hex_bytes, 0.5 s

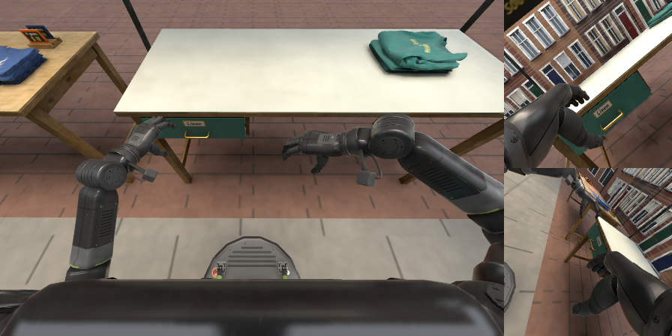R 144 431 263, -16 98 8, -90 -18 41, 80, tips 15 -1 124, 21 94 125, 4 94 125, -13 94 122, -28 96 107. L -285 450 370, 15 82 56, -22 58 -79, 79, tips 15 1 124, 21 -94 125, 4 -94 125, -13 -94 122, -27 -96 107. Base. Head 0 54. Camera 1292, 0 87 50, 100 0 0

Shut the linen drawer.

done
